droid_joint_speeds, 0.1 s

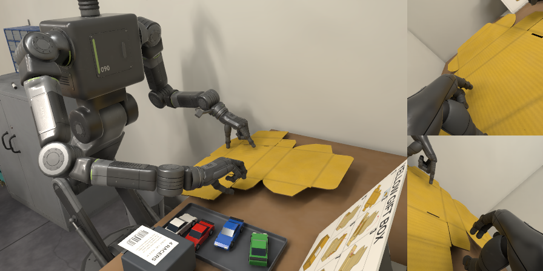R joints 32 20 -40 69 108 -38 -92, 547 -14 853, 40 52 -75, 20 75 63, 40, tips 15 19 124, 24 74 125, 6 75 125, -10 40 67, -21 39 60. L joints -15 21 -1 118 10 -49 14, 400 276 815, 27 0 -96, -96 1 -27, 72, tips 15 12 123, 15 -106 123, 6 -43 75, -10 -40 66, -21 -39 60. Torso joints 356. Base. Camera 970 -730 1390, -54 73 -41, 82 57 -5

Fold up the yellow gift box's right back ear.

[0.04, -0.29, 0.19, -0.56, 0.19, -0.31, -0.66, 0.58, 0.000, 0.000, 0.000, 0.000, 0.000, 0.000, 0.000, 0.000, 0.000, 0.000, 0.000, 0.000, 0.000, 0.000, 0.000, 0.00, 0.00, 0.00, 0.00, 0.00, 0.00, 0.00, 0.25, 0.000, 0.000, 0.000, 0.000, 0.000, 0.000, 0.000, 0.000, 0.000, 0.000, 0.000, 0.000, 0.000, 0.000, 0.000, 0.000, 0.000, 0.000, 0.00]
